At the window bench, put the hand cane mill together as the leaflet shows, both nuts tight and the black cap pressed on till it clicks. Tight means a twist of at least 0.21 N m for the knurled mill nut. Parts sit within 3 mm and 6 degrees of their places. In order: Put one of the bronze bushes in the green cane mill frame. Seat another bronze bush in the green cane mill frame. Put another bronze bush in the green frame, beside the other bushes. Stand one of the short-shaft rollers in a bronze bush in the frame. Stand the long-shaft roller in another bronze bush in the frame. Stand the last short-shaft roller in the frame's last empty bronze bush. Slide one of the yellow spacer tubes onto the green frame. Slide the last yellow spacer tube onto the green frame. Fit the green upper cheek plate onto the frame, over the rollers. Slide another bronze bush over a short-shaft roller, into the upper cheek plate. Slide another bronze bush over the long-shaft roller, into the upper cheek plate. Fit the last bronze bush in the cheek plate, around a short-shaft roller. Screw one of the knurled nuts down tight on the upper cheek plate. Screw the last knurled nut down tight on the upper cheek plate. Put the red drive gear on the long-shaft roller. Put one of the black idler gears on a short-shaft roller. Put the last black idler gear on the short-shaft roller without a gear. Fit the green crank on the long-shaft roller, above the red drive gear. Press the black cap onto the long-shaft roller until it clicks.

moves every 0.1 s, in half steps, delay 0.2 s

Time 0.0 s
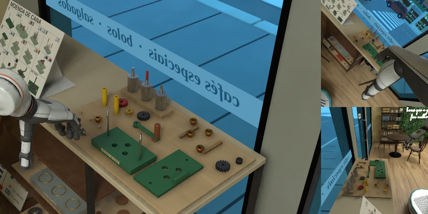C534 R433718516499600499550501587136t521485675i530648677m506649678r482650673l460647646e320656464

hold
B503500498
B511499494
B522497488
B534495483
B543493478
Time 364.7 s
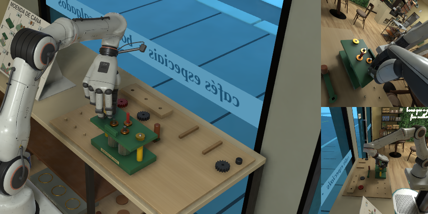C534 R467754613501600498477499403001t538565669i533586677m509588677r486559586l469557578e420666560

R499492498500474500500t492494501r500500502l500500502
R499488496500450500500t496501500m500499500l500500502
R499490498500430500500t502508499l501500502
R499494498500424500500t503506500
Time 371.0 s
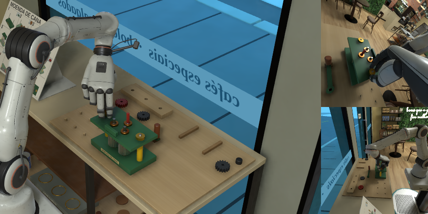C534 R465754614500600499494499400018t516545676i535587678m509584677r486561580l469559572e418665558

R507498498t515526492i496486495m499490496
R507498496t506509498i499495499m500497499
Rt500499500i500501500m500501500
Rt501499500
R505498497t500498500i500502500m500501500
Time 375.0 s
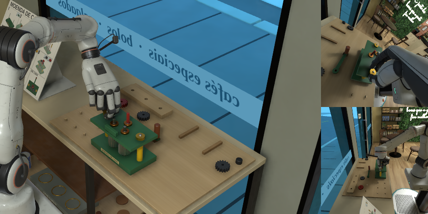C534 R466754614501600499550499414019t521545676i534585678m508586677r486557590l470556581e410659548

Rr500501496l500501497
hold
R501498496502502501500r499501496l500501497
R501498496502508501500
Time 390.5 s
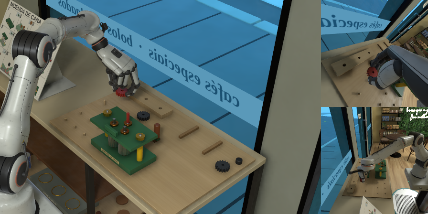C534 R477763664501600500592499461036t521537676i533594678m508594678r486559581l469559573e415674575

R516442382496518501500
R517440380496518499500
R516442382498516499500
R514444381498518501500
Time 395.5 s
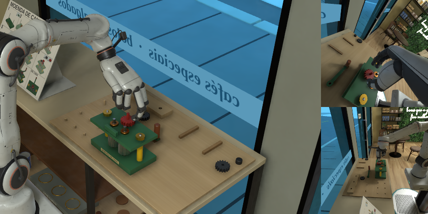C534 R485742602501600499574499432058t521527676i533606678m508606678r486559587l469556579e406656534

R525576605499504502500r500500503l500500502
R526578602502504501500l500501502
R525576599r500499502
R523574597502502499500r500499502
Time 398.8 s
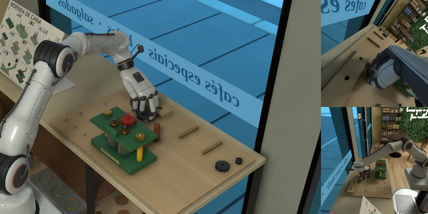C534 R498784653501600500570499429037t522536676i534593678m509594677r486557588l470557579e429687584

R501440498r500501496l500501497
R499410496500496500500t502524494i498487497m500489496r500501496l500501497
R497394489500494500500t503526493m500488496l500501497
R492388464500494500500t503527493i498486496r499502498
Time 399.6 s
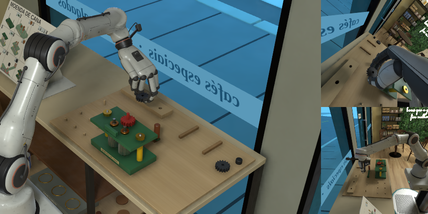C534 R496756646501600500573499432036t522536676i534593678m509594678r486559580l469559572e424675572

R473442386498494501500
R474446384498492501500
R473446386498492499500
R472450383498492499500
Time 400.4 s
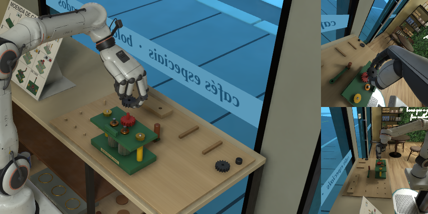C534 R486733602501600502581500442036t521536676i534593678m509594678r485560580l469559572e401655525

R498552487
R499536498
R500522500
R500510500
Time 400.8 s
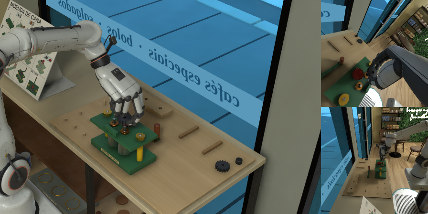C534 R483743590501600500583500445036t521536676i534593678m509594678r485560580l469559572e398655519

hold
hold
R501498498
hold
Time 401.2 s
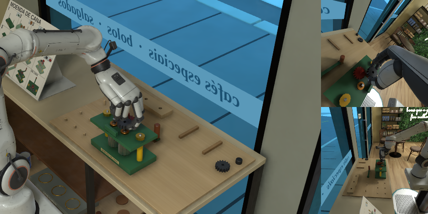C534 R483746590500600499583499445036t521536676i534593678m509594678r485560580l469559572e398655520

hold
R501502498
R501506498500498500500
R501508498
R501506498
R501508498t504527492m499487495r500501499
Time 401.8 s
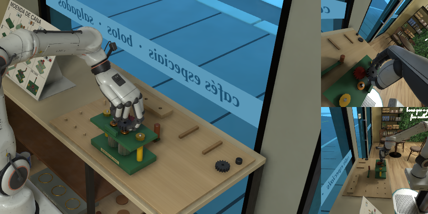C534 R483748590500600499584499445036t521536676i534593678m509594678r485560580l469559572e399655520

R501508498
hold
hold
hold
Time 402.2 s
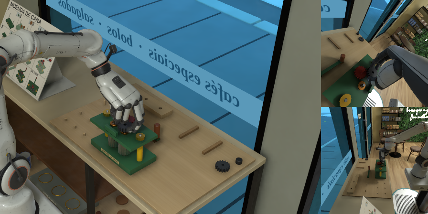C534 R483750590500600499584499445036t522536676i534593678m509593677r486561579l469559572e399655520

R500502500
R500508500
R501510498
R501508498
R499504498
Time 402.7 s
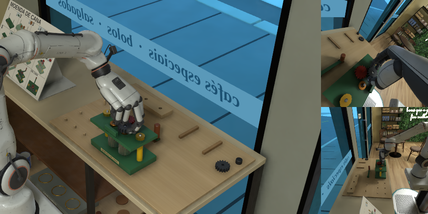C534 R483751590500600499584499445036t523536676i534593678m509593677r486561579l469559572e399655521

hold
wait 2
Rt501514497i499493498m500494498
Rt499500500i500499500m500499500
Rt500499500i500501500m500501500
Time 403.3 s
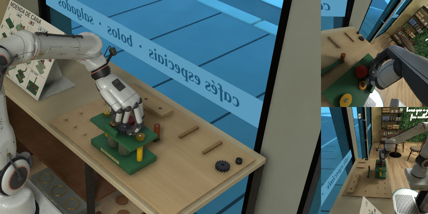C534 R483752590501600499584499445036t523536676i534593678m509593677r486561579l469559572e399655521

Rt500499500i500502500m500502500
Rt500499500i500502500m500502500
Rt500498500i500503500m500503500
hold
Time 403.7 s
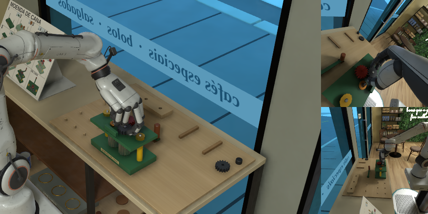C534 R483752590501600499584499445041t522533677i534596678m509596678r486561579l469559572e399655521

hold
R501472498t500499500i500503500m500503500r500498506l501498505
R507448498t500494500i500509500m500508500r500498505l500498505
R541456495500502500500t499494500m500508500r501497510l500497508
R577486494500504500500l500499505
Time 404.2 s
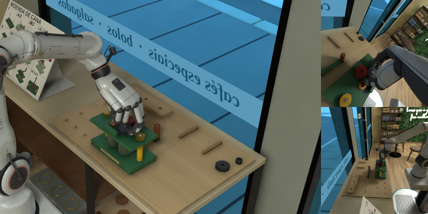C534 R483750590500600499584499445045t522532677i534598678m509599678r486560580l469559573e399655520

R603510491500504500500r500500505l501500504
R610524489500504500500r499500503l501500502
R614534488501506498500r499500503l501500502
R614536488l500500502
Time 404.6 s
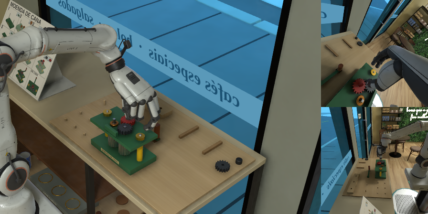C534 R497745589500600499583500444059t521526677i534607678m509606678r487557590l469556581e403655526

R612534489501504496500r500500502l500500502
R612534489501504496500
R612534489499504496500l501499501
R614536488499504496500
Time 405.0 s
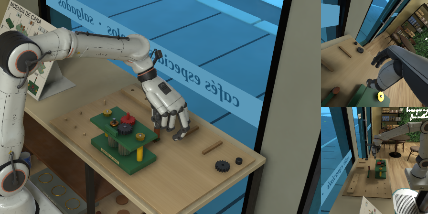C534 R522753586499600499581501441060t521526677i534607678m509607678r486557593l469556583e418658537

R612536487501504496500
R610536489501506496500
R610538489
R601540490501504496500
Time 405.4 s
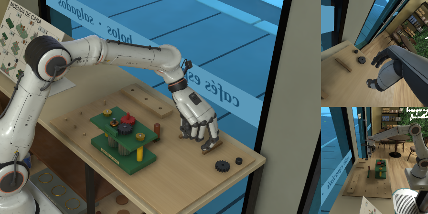C534 R546761584498600499579501439060t521526677i534607678m509607678r486557594l470555584e435666545

R567538493
R530532496502502494500
R511524499
R506516500
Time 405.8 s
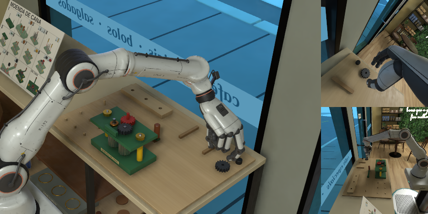C534 R566769582498600499577501436060t521526677i534607678m509607678r486557594l470555584e451677551

R504510499
hold
R498500499
hold
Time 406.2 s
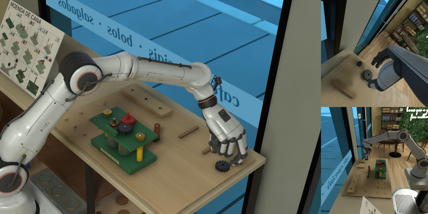C534 R569773582500600500577500436060t521526677i534607678m509607678r486557594l470555584e453679551

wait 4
R496498499
hold
hold
R498498499
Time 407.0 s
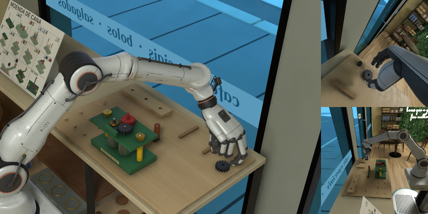C534 R569774582500600500577500436060t521526677i534607678m509607678r486557594l470555584e453679551

hold
R498502499t500503500i500496500m500497500
R498522499t500505500i500494500m500495500
R496542499500502500500t500505500i500494500m500495500
R496546499t500505500i500494500m500495500
R498536499t500504500i500494500m500495500
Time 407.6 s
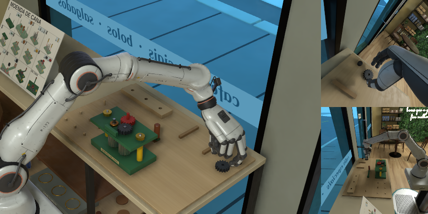C534 R568776582500600500577500436054t521528677i534603678m509604678r486557594l470555584e453679552

R499522498t500504500i500494500m500495500
Rt500504500i500494500m500495500
R498500499t500505500i500494500m500495500
Rt500501500i499499500m500495500
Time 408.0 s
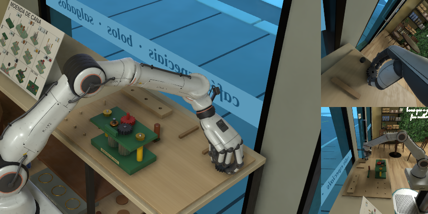C534 R568784582500600500576500435042t521533677i534596678m509598678r486557594l470555584e455682553

Rt500505499i499496499m500498499
Rt501516496i499491497m500494497r500500497l500501497
Rt502526493i498486496m500490496r500500496l501500496
Rt503529492i498485496m500488496r500500496l501501496
Ri498485496m499487496r500500496l501501496
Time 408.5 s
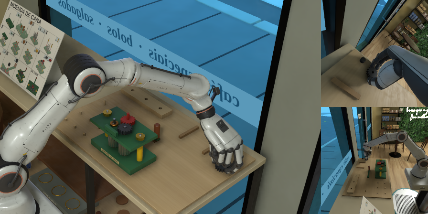C534 R568784582500600500576500435038t521535677i534593678m509594678r486557593l470556584e455682553

Rr500500496
Rr500501496l500501497
Rr500501496l500501497
R496494499
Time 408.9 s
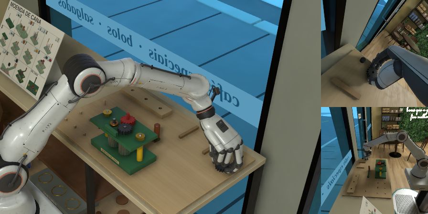C534 R568784582500600500576500435036t521536676i534593678m508593678r486557588l470557578e455682553

R496470499500494500500m500488495r500501496l500501497
R492442500500486500500
R468430503500474500500r500501497l500501497
R439436509500462500500r499502498
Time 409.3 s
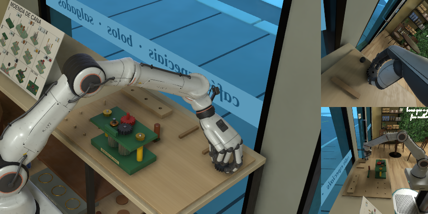C534 R568782582500600500577500436036t521536676i534593678m508593678r486558583l470558575e454681552

R423444515500448500500
R418450515500440500500
R410452515502436501500r500502499
R403448517501436502500
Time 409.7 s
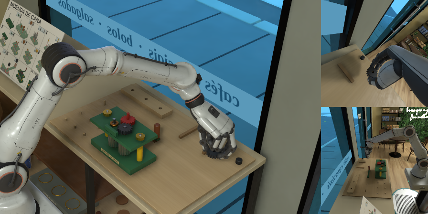C534 R560770584500600499589499455036t521536676i534593678m509593678r486560580l469559572e440668545

R401446517501438502500
R408452516501442502500
R416456515503446503500
R423458513503450503500
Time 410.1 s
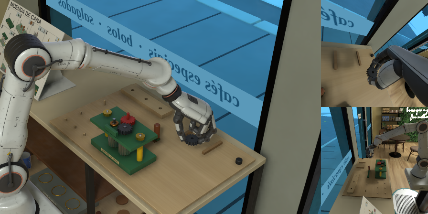C534 R537759588501600498600499507036t521536676i534593678m509593678r486561580l469559572e420658533

R428460512503452503500
R427460514503454505500
R423458515501452504500
R418456515501448504500
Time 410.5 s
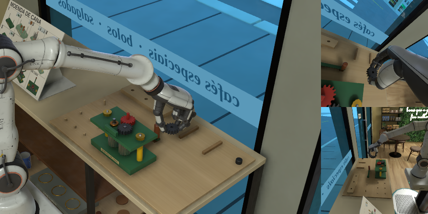C534 R522751591501600499592499540036t521536676i534593678m509593678r486562580l469559572e405655525

R412454516503444505500
R408450516503440505500
R403450517503436505500
R407454518503434505500
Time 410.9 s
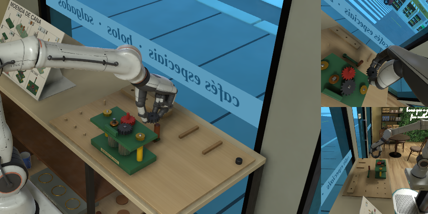C534 R503742595501600499566500575036t521536676i534593678m509593678r486562580l469559572e395655519

R418464517500434506500
R429480514500434506500
R442520512500442506500
R453554511500454506500
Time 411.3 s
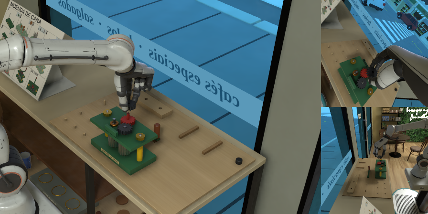C534 R483733598502600499524501597036t521536676i534593678m509593678r486562580l469559572e389655516

R471562506500472506500
R489548501500484506500
R500534500501492504500
R502520501501496502500
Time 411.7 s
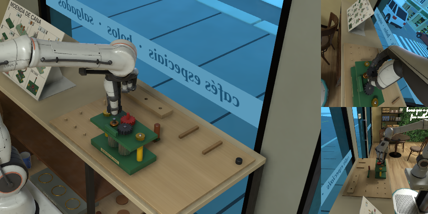C534 R473741600501600499490501599036t521536676i534593678m509593678r486562580l469559572e393655518

R501510498
hold
R499500498500500500500
R498498499
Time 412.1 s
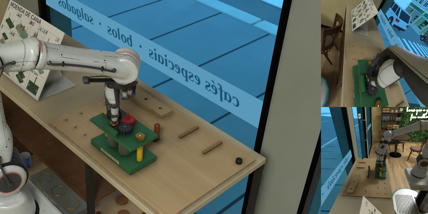C534 R472746600499600499485500599036t521536676i534593678m509593678r486562580l469559572e396655520

hold
hold
hold
hold
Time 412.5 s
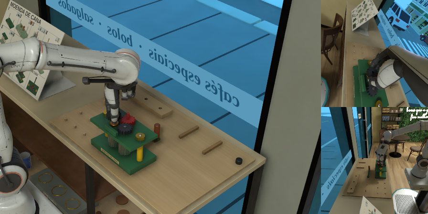C534 R472747600499600499485501599036t521536676i534593678m509593678r486562580l469559572e396655520

R501498498
R502500499
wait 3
R499498498500508500500
R500500500500518500500
